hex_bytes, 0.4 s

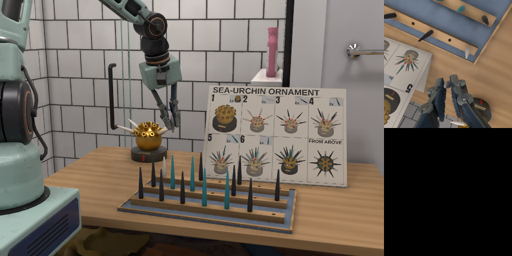R -57 239 1141, 17 94 31, -90 27 -33, 11. Base. Camera 425, 0 22 98, 100 0 0

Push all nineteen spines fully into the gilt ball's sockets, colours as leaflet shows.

6038B58357D167FB56FFF800800800
